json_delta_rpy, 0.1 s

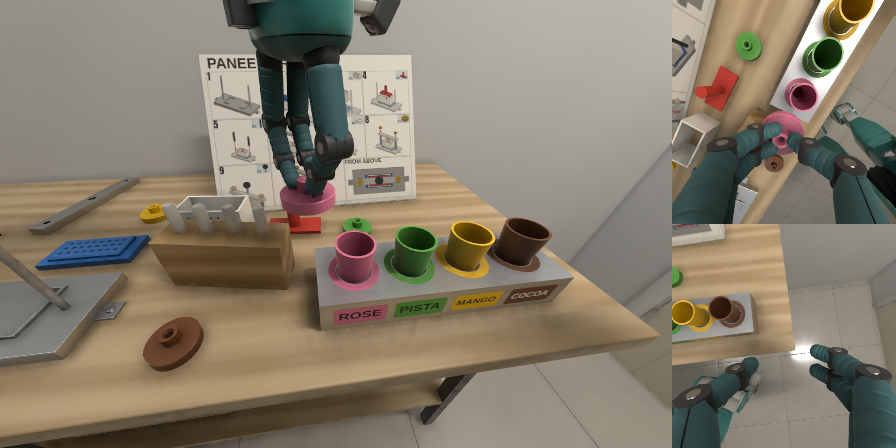R 431 -251 175, 31 14 -94, 41 -91 0, 56, tips 0 -37 145, 12 36 147, -12 36 146. L 361 122 170, 1 1 -100, -61 -79 -1, 6, tips 0 11 144, 12 -10 146, -12 -13 146. Base. Head 21 36. Camera 190 31 255, 76 29 -59, 35 -94 0

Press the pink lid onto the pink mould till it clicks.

{"right": {"grip": 0.45}, "left": {"position": {"x": -1.1, "y": -8.6, "z": -6.9}, "rotation": {"roll": -0.1, "pitch": -0.1, "yaw": -0.2}, "grip": 0.00}}
